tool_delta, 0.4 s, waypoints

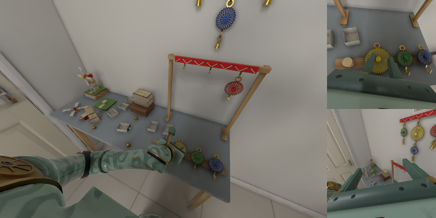R 214 -79 114, -54 8 84, 83 -9 55, 110. L 69 491 274, 44 69 58, 78 3 -63, 34. Base. Head 24 42. Camera 586, 0 67 74, 100 0 0

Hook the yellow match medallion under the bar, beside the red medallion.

R500500500 L492497501499496499500 B500500500
